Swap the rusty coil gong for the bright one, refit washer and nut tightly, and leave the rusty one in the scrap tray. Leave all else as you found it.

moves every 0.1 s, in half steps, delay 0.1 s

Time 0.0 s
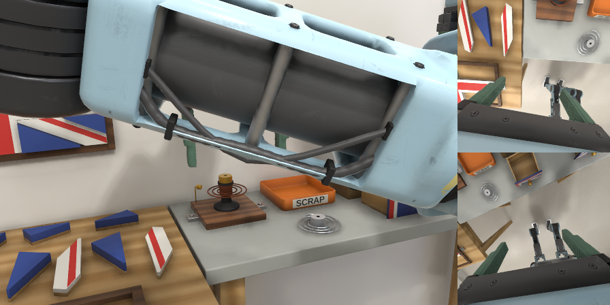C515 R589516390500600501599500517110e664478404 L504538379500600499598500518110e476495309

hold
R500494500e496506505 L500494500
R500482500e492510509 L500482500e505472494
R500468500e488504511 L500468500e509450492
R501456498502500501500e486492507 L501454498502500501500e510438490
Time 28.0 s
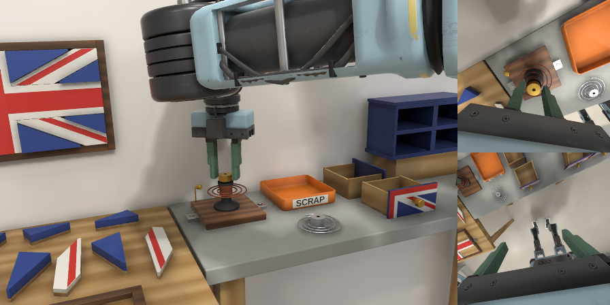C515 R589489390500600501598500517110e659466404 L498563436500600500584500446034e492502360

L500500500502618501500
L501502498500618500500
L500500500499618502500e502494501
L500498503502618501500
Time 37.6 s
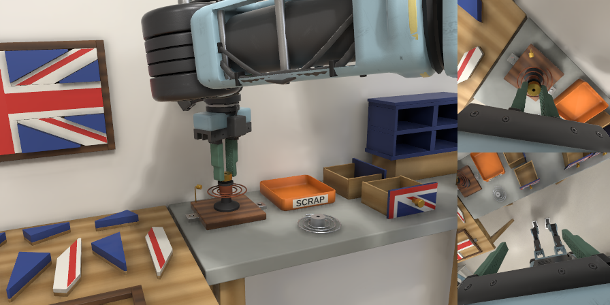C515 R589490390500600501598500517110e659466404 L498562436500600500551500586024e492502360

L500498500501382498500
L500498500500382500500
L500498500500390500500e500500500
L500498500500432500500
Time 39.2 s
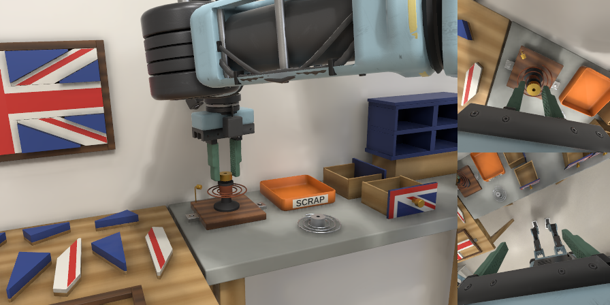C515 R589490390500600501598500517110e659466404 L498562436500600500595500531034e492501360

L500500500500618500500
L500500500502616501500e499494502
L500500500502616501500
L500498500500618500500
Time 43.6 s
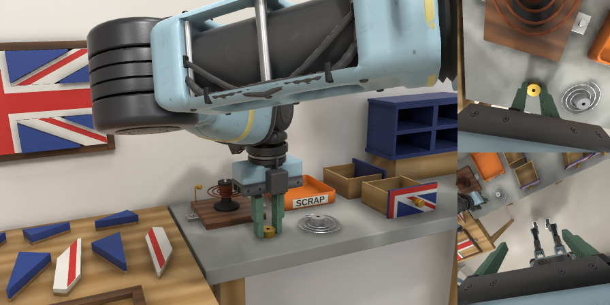C515 R589489390500600501598500517110e659466404 L517580410500600500594500534025e482507343

hold
L500500500
hold
hold
L500486500500500500504
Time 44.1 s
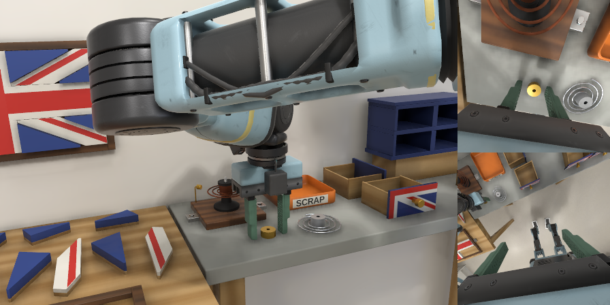C515 R589490390500600501598500517110e659466404 L516581410500600500594500533046e482508343

L500470500
L500444500
L497422503
L485416521
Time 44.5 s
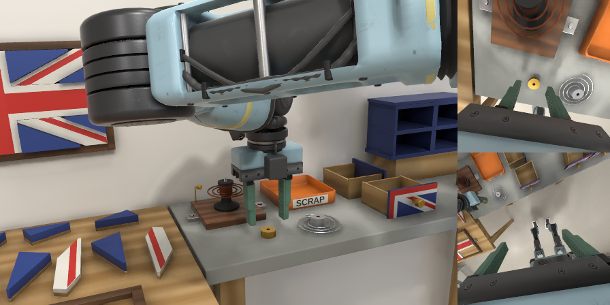C515 R589489390500600501598500517110e659466404 L516569411500600500594500533050e481504342

L470422543
L458446561e516476537
L450470573e524482546
L447490578
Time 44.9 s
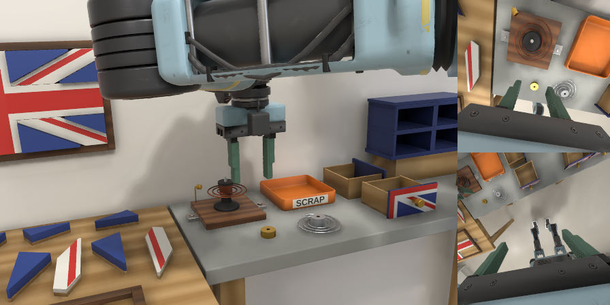C515 R589490390500600501598500517110e659466404 L508557423500600500594500533050e485499349

L448502576
L460522558
L475536537
L486540517
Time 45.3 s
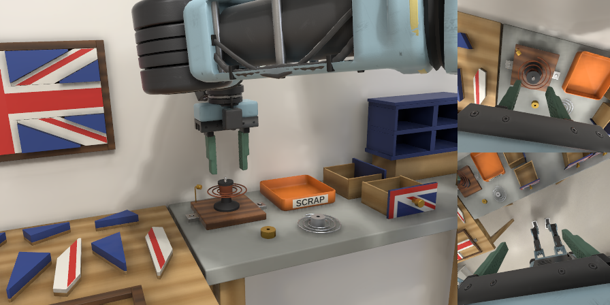C515 R589490390500600501598500517110e659466404 L499561436501600500594499533050e492501359

L495534506
L500518500
L501506498
hold
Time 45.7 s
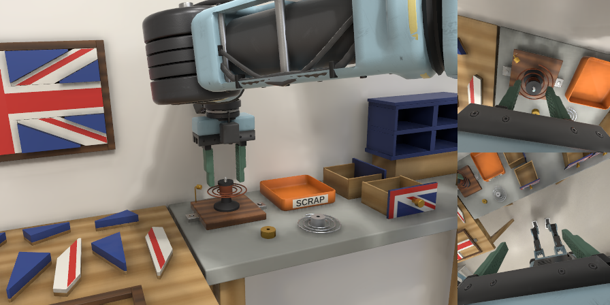C515 R589489390500600501598500517110e659466404 L498565436500600500594500533050e492503360

L500500500500500500460
L500500500500500500460
L500500500500500500460
L500500500500500500469
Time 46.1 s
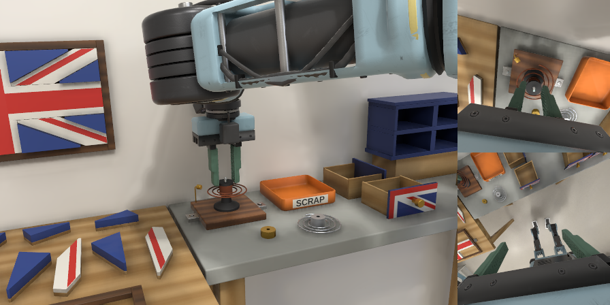C515 R589490390500600501598500517110e659466404 L498565436500600500594500533030e492503360

hold
hold
L500488500
L500472500
L500458500
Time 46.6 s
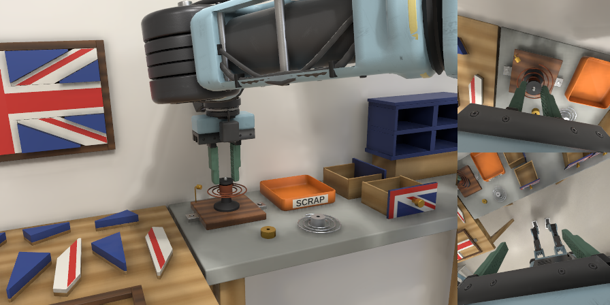C515 R589490390500600501598500517110e659466404 L498562436500600500594500533029e492502359

L502454491
L504464454e466478459
L504482413
L505500393
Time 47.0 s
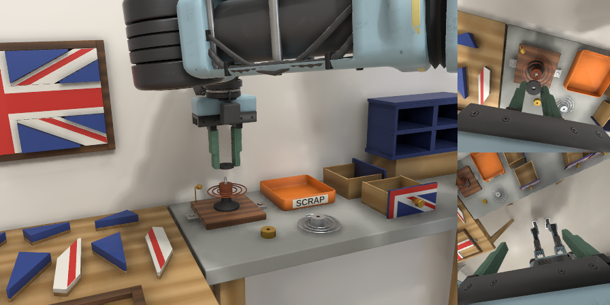C515 R589490390500600501598500517110e659466404 L499555427500600501594500533029e485498350

L505516396
L506542414
L504568436
L503588458e492518472
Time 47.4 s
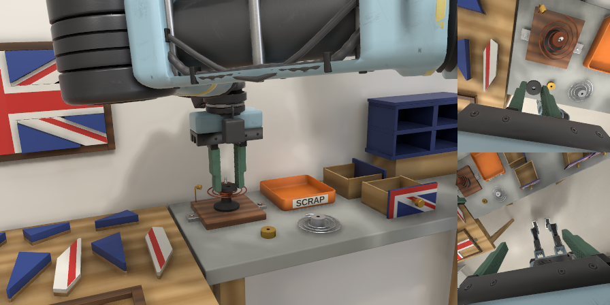C515 R589489390500600501598500517110e659466404 L500563408500600500594500533029e478501334

L501590477
L500574490
L500552497
L500528500
